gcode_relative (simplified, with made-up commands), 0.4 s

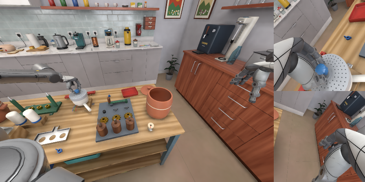R 567 -291 372, 0 0 -100, 100 0 0, 104, tips 9 -10 133, 25 112 135, 7 113 135, -11 113 131. L 534 643 168, -2 -1 -100, -100 -1 2, 23, tips 15 -31 134, 26 -70 135, 7 -70 135, -11 -47 60. Base. Head 18 38. Camera 137 27 610, 75 24 -62, 31 -95 0

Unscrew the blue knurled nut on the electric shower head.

T2 G91 G1 X0.0 Y-0.3 Z0.1 A0.3 B0.0 C32.2 S8.4
